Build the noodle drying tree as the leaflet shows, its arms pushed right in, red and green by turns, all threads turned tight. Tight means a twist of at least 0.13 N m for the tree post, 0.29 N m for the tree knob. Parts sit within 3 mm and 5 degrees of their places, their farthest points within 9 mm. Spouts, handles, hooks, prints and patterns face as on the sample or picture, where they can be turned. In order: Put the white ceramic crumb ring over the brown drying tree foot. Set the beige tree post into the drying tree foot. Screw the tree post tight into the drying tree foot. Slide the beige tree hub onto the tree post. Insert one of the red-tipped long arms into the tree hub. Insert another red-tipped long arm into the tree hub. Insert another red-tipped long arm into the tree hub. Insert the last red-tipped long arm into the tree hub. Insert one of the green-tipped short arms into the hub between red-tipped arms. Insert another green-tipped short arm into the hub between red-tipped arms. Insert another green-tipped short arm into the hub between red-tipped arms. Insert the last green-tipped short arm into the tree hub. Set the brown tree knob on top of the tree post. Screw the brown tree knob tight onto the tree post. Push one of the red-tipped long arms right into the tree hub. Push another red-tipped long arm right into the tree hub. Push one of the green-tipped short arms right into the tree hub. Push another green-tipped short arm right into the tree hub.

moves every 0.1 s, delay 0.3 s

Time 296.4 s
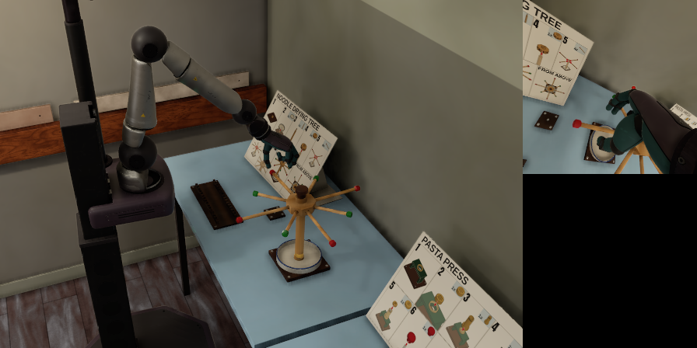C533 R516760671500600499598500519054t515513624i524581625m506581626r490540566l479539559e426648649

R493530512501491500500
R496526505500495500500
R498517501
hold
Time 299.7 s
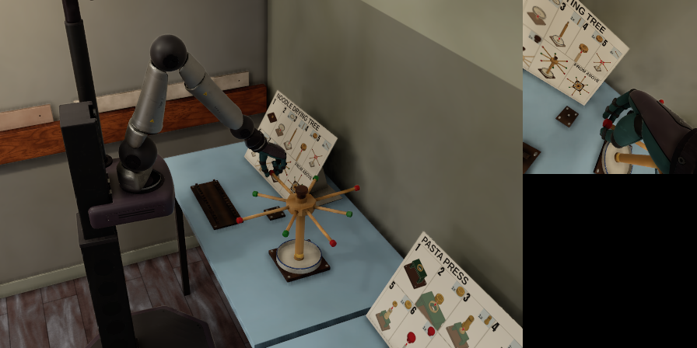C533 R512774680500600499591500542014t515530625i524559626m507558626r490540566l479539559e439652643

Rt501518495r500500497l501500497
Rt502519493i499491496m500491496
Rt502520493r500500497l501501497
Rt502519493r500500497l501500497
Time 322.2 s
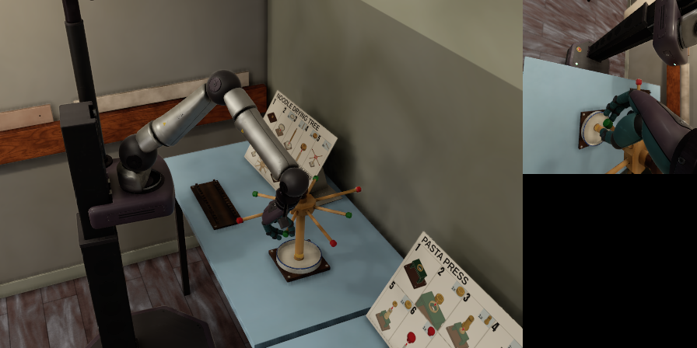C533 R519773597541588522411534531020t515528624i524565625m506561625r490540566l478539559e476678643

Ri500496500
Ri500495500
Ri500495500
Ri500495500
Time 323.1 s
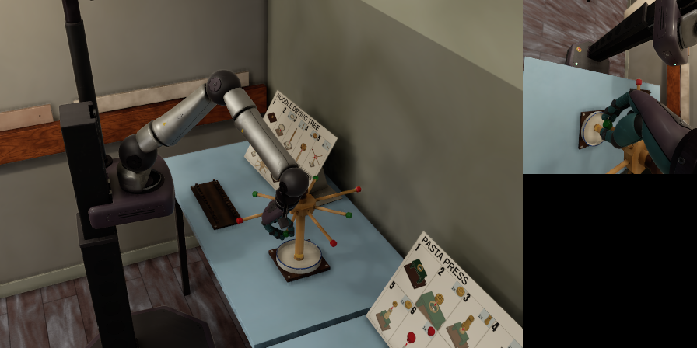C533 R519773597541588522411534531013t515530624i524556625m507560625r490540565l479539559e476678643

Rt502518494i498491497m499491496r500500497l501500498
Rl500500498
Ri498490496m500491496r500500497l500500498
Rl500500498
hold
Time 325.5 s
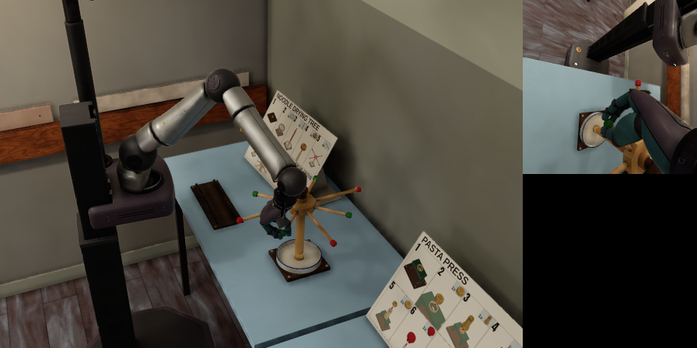C533 R517773598541588522411534531011t515532624i524556625m505560625r490543556l478542551e475677644

Rt500473500i500535499m501527500r500498506l501498505
Rt500480500i499524500m501521500r500499504
Ri499511500r500500503
Rr500501504l500501503
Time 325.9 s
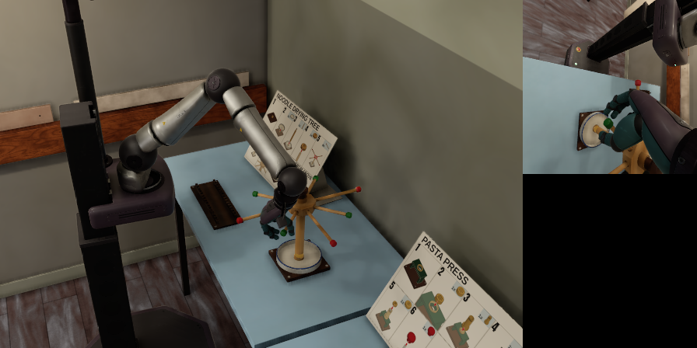C533 R518773598541588522411534531043t515517624i525575626m505576626r490541558l478540553e475677644

hold
Rr500500502
Rr500500502l500500501
Rm501500500r500499501
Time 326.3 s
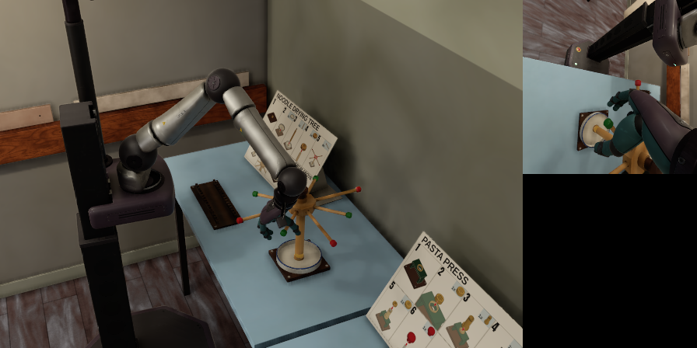C533 R517773598541588522411534531075t515502624i524592625m506591625r490541563l478540557e475677644

R498494500
R498483500l501499501
R493472502500498500500
R484464506500493500500
R473464511500487500500
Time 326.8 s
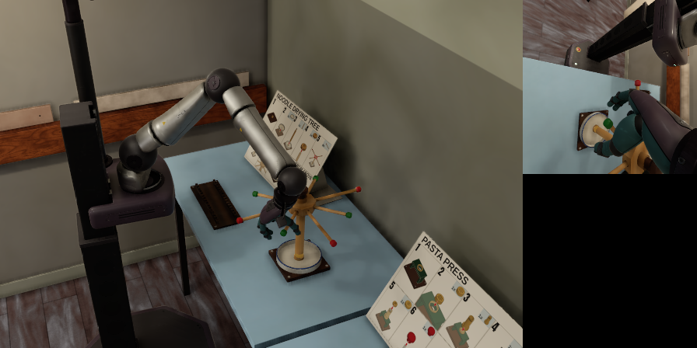C533 R517771598541588522411534531075t515502624i524592625m507591625r490540566l478540559e474676644

R463468515500482499500
R458473518500479500500
R455476519500477500500
R459479518500479501500
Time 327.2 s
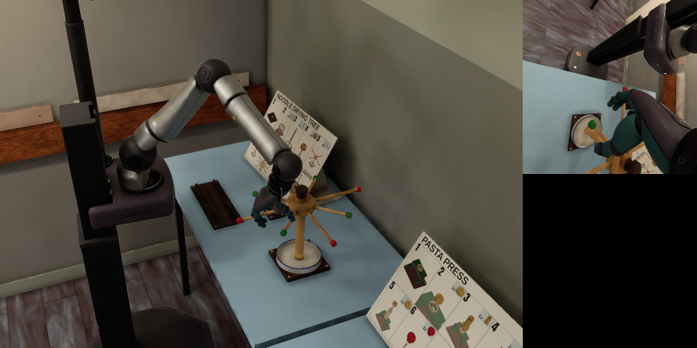C533 R512761600539588525409534523075t515502624i524592625m507591625r490540566l479539559e469671647

R464482515500482500500
R475488511500487501500
R486493506
hold
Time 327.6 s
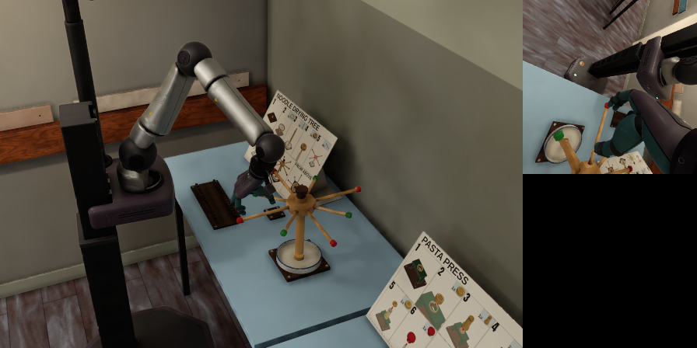C533 R497753607532588534406534499075t515502624i524592625m507591625r490540566l479539559e456661652

hold
hold
hold
hold
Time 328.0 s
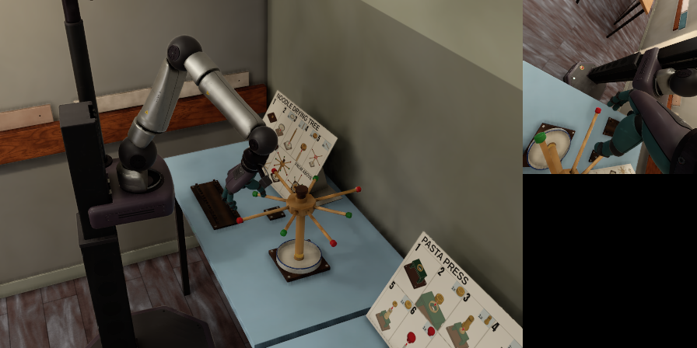C533 R492751609528588537406534491075t515502624i524592625m507591625r490540566l479539559e449657654

hold
hold
hold
hold
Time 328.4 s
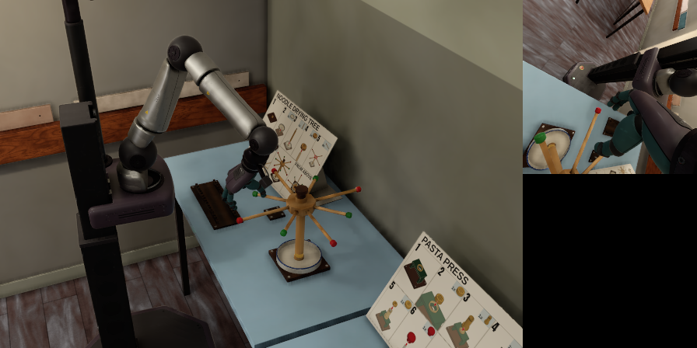C533 R492751609528588537406534491075t515502624i524592625m507591625r490540566l479539559e449657654

hold
hold
hold
hold
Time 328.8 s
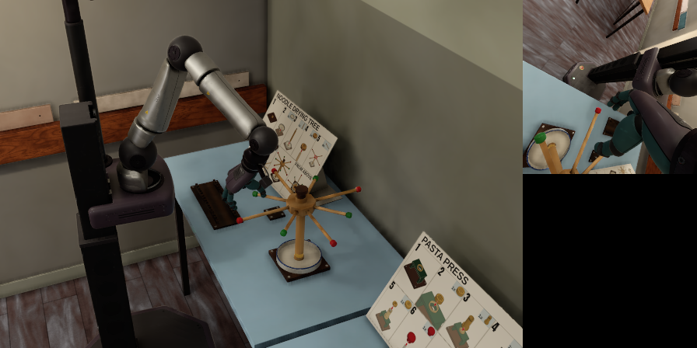C533 R492751609528588537406534491075t515502624i524592625m507591625r490540566l479539559e449657654

done
